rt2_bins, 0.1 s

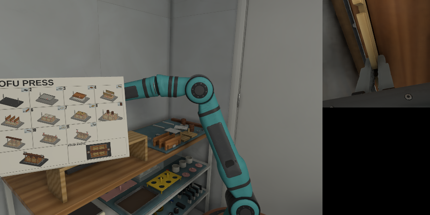R 697 511 77, 21 2 -98, -97 -15 -21, 8. Base. Camera -340 890 489, 73 -65 -22, -66 -75 1

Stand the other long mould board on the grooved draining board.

0 128 128 127 128 128 128 255 128 128 128
